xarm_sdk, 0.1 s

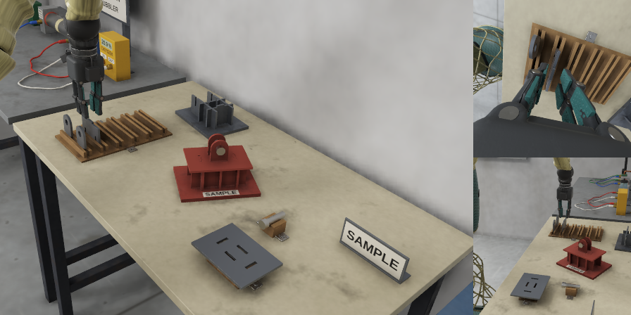R 650 0 110, 0 0 -100, 92 -40 0, 26. Base. Camera -286 -851 708, 79 34 -51, 44 -90 8
arm.set_servo_cartesian([649.9, -0.3, 109.9, 180.0, 0.1, 66.5])
arm.set_gripper_position(197)
base.move(0.0, 0.0, 0.0)

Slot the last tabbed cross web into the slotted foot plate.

arm.set_servo_cartesian([649.9, -1.5, 104.7, 180.0, 0.1, 66.5])
